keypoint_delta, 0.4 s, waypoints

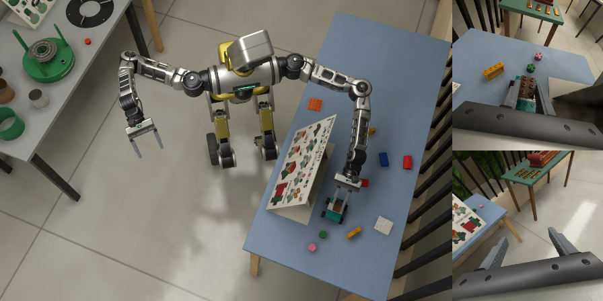R -374 1605 745, 35 57 -74, -90 0 -43, 82. L 395 1810 581, -32 58 -75, -92 0 39, 31. Base. Camera 1914, -4 91 42, 100 4 0

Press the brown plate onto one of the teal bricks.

R500500500 L501511500507499496489499503 B500500500
